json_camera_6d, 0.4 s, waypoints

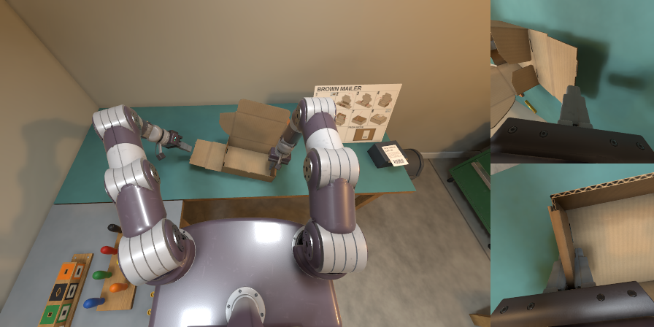R 139 17 959, -19 53 82, -97 -22 -8, 13. L -273 -72 921, 59 29 76, -80 5 60, 0. Base. Head -2 60. Camera 1624, 0 -50 -86
{"right": {"position": [0.139, 0.017, 0.959], "rotation": [-0.135, 0.817, -0.560, -0.973, -0.216, -0.080], "gripper": 0.013}, "left": {"position": [-0.273, -0.072, 0.921], "rotation": [-0.137, 0.957, -0.257, -0.798, 0.047, 0.600], "gripper": 0.000}, "base": [0.000, 0.000, 0.000], "head": [-0.028, 1.041]}

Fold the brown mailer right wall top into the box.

{"right": {"position": [0.138, 0.017, 0.960], "rotation": [-0.136, 0.819, -0.558, -0.972, -0.218, -0.083], "gripper": 0.007}, "left": {"position": [-0.293, -0.063, 0.941], "rotation": [-0.140, 0.951, -0.275, -0.763, 0.073, 0.642], "gripper": 0.000}, "base": [0.000, 0.000, 0.000], "head": [-0.029, 1.038]}
